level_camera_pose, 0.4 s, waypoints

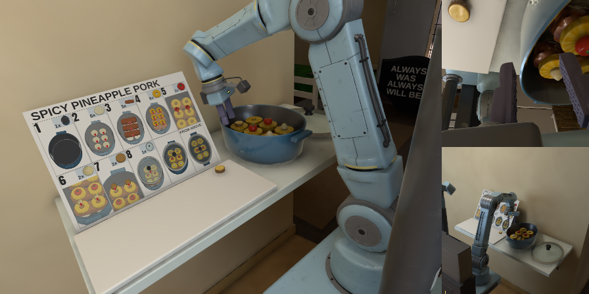R -19 291 729, 20 98 -7, 38 -1 92, 37. Camera 432, -5 46 89, 99 11 0
R495573432520598493538499592037

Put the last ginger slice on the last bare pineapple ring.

R486579411512598486575500566037
